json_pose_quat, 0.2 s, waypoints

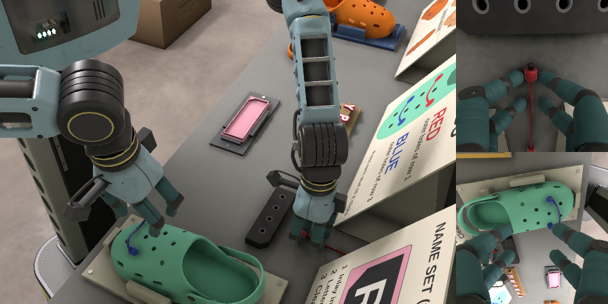R 466 -101 204, -4 19 -98, -97 -23 0, 44, tips 19 -30 131, 19 30 131, -19 30 131, -19 -30 131. L 580 164 16, 7 3 -100, -31 95 0, 15, tips 19 14 131, 19 -17 131, -19 -15 131, -19 15 131. Base. Camera 853 -295 718, -53 48 -69, 67 74 0
{"right": {"position": [0.466, -0.101, 0.204], "rotation": [0.062, -0.781, 0.617, 0.077], "gripper": 0.044, "thumb": [0.019, -0.030, 0.131], "index": [0.019, 0.030, 0.131], "middle": [-0.019, 0.030, 0.131], "ring": [-0.019, -0.030, 0.131]}, "left": {"position": [0.580, 0.164, 0.016], "rotation": [0.036, -0.159, 0.987, 0.008], "gripper": 0.015, "thumb": [0.019, 0.014, 0.131], "index": [0.019, -0.017, 0.131], "middle": [-0.019, -0.015, 0.131], "ring": [-0.019, 0.015, 0.131]}, "base": [0.000, 0.000, 0.000]}

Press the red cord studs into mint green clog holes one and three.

{"right": {"position": [0.467, -0.101, 0.203], "middle": [-0.019, 0.030, 0.132]}, "left": {"position": [0.580, 0.164, 0.014], "rotation": [0.037, -0.158, 0.987, 0.007], "gripper": 0.000, "thumb": [0.019, 0.010, 0.131], "index": [0.019, -0.013, 0.131], "middle": [-0.019, -0.010, 0.131], "ring": [-0.019, 0.010, 0.131]}}
